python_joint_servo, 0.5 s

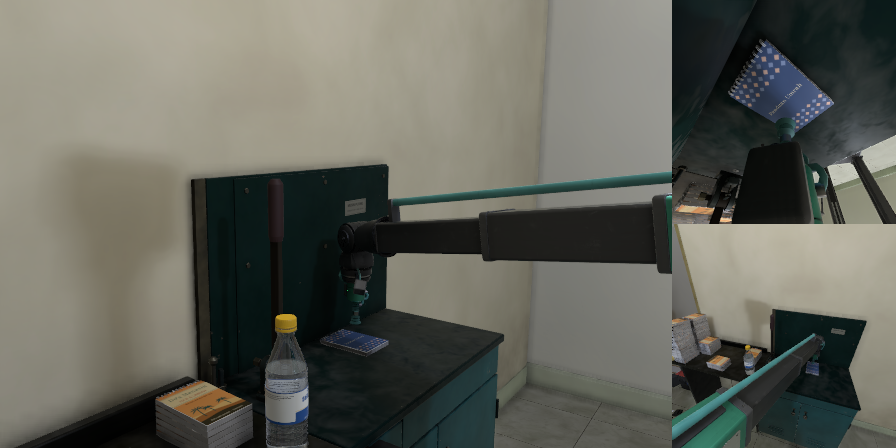R joints -19 81 255 255 0 -81 19, 972 322 54, 0 0 -100, 0 -100 0, 0. Torso joints 590. Camera -194 727 475, 94 -29 -16, -29 -96 0
arm.servo_j([-0.336, 1.408, 0.255, 0.255, 0.002, -1.410, 0.337])
arm.gripper.move(0.000)
torso.move(0.590)

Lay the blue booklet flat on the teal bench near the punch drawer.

arm.servo_j([-0.331, 1.370, 0.264, 0.264, 0.002, -1.371, 0.332])
